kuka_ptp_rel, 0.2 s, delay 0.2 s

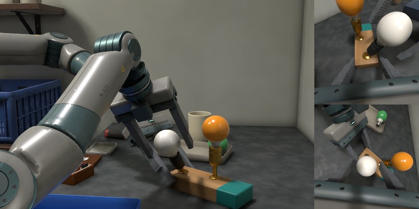R joints 63 -4 -51 86 42 -90 164, 691 187 111, 37 42 -82, 93 -23 30, 85. L joints 89 55 -110 103 -108 24 16, 720 236 25, 55 -49 -68, -66 -75 0, 72. Torso joints 599. Camera 669 -603 345, 0 98 -17, 100 0 -1

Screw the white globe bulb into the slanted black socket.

R: PTP_REL {A1 0.16, A2 1.26, A3 1.41, A4 5.22, A5 0.26, A6 -3.04, A7 2.26}
L: PTP_REL {A1 0.02, A2 0.20, A3 0.08, A4 0.34, A5 -0.29, A6 0.14, A7 0.26}
L: GRIP(99.9)
